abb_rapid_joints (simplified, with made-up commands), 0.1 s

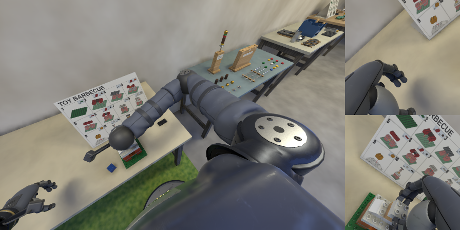R joints 75 20 -100 121 34 -92 103, 429 7 146, 1 1 -100, 100 2 1, 25, tips 15 25 124, 24 66 125, 6 66 124, -10 43 56, -22 42 51. L joints 14 85 -45 133 30 -50 64, 398 320 122, 0 0 -100, -100 6 0, 50, tips 15 -14 124, 24 -79 125, 6 -79 125, -10 -41 66, -21 -39 59. Torso joints 699. Base. Head -37 53. Camera 107 -44 662, 48 -36 -80, -60 -80 0
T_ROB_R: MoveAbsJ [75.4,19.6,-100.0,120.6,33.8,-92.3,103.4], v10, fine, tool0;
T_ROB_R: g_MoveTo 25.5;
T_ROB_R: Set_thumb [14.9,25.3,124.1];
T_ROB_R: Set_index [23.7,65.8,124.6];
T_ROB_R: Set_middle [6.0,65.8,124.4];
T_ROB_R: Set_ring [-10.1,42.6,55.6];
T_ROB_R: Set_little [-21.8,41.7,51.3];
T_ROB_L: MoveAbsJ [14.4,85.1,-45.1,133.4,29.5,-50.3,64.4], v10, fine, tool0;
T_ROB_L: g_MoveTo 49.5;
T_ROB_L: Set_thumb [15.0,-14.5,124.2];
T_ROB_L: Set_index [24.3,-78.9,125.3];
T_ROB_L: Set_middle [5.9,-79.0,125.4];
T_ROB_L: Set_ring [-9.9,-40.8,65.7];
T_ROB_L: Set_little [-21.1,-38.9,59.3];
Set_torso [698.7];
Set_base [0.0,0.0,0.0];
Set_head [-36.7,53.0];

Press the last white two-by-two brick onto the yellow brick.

T_ROB_R: MoveAbsJ [75.2,19.7,-100.3,120.2,33.8,-91.9,103.2], v50, fine, tool0;
T_ROB_R: g_MoveTo 11.1;
T_ROB_R: Set_thumb [15.9,40.3,120.1];
T_ROB_R: Set_index [22.6,58.8,122.6];
T_ROB_R: Set_middle [6.0,58.8,122.4];
T_ROB_R: Set_ring [-10.3,42.9,55.2];
T_ROB_R: Set_little [-21.3,41.5,51.6];
T_ROB_L: MoveAbsJ [14.7,84.8,-45.0,133.2,30.0,-50.5,64.0], v20, fine, tool0;
T_ROB_L: g_MoveTo 49.8;
T_ROB_L: Set_thumb [15.1,-14.6,124.2];
T_ROB_L: Set_ring [-10.0,-40.7,65.2];
T_ROB_L: Set_little [-20.8,-38.9,59.4];
Set_base [-0.2,0.0,0.0];
Set_head [-36.5,53.0];
